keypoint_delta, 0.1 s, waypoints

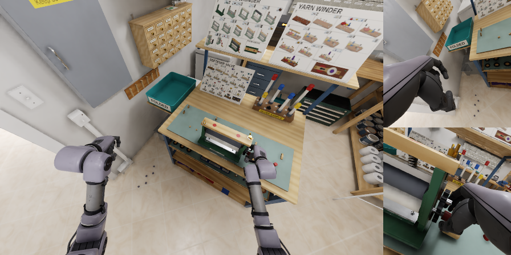R 359 753 332, -12 94 32, 49 -23 84, 34, tips 15 22 124, 23 71 125, 5 71 125, -11 40 65, -27 38 59. L -357 562 256, -3 100 4, 14 4 -99, 17, tips 16 -24 108, 23 -69 110, 5 -44 74, -11 -40 66, -27 -38 60. Base. Head 0 55. Camera 852, 0 82 57, 100 0 0

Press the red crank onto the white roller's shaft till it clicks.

R536507485455484506461488514t500500500i500500500m500500500r500500500l500500500 L500500499502501498501500506t500500500i500499500m500500500r500500499l500500500 B500500500 E501500
